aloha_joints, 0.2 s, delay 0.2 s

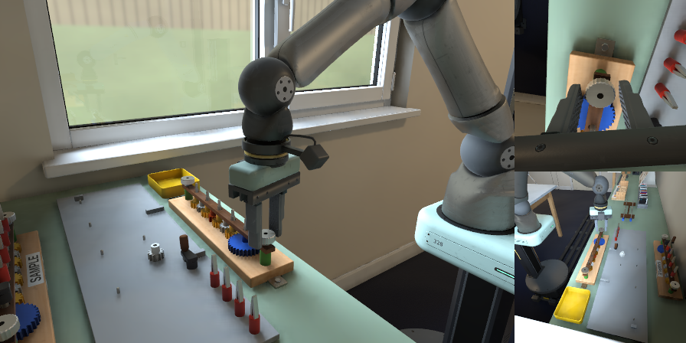R joints 26 32 26 91 -16 60 -101, 585 -65 871, 0 0 -100, 96 27 0, 39. Torso joints 386. Camera 863 333 1143, -52 -79 -33, -84 55 0
[0.450, 0.559, 0.462, 1.595, -0.272, 1.052, -1.755, 0.35, 0.386]

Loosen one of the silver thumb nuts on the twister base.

[0.307, 0.529, 0.258, 1.598, -0.149, 1.030, -0.954, 0.35, 0.386]
